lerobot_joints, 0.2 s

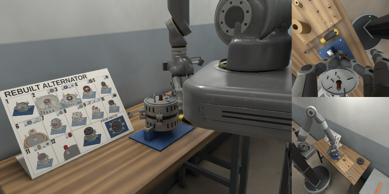R joints 26 26 -21 134 17 27 155, 323 -269 138, 0 0 -100, -64 77 0, 3, tips 0 -15 158, 30 98 175, 0 11 160, -30 95 176. Torso joints 855. Base. Camera 21 530 433, 47 -82 -31, -88 -48 -7
{"j1.pos": 26.4, "j2.pos": 26.5, "j3.pos": -20.9, "j4.pos": 133.9, "j5.pos": 17.4, "j6.pos": 26.8, "j7.pos": 155.4, "grip.pos": 2, "thumb_x.pos": 0.0, "thumb_y.pos": -15.2, "thumb_z.pos": 157.8, "index_x.pos": 30.3, "index_y.pos": 97.9, "index_z.pos": 175.4, "middle_x.pos": 0.0, "middle_y.pos": 10.8, "middle_z.pos": 159.8, "ring_x.pos": -30.3, "ring_y.pos": 95.3, "ring_z.pos": 175.9, "t1.pos": 854.7, "forward.pos": 0.0, "left.pos": 0.0, "turn_left.pos": 0.0}

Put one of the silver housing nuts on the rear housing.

{"j1.pos": 26.9, "j2.pos": 27.0, "j3.pos": -20.4, "j4.pos": 133.9, "j5.pos": 18.0, "j6.pos": 26.2, "j7.pos": 155.0, "grip.pos": 0, "thumb_x.pos": 0.0, "thumb_y.pos": -11.3, "thumb_z.pos": 155.8, "index_x.pos": 30.3, "index_y.pos": 98.1, "index_z.pos": 175.3, "middle_x.pos": 0.0, "middle_y.pos": 5.4, "middle_z.pos": 157.0, "ring_x.pos": -30.3, "ring_y.pos": 95.1, "ring_z.pos": 176.0, "t1.pos": 854.7, "forward.pos": 0.0, "left.pos": 0.0, "turn_left.pos": 0.0}
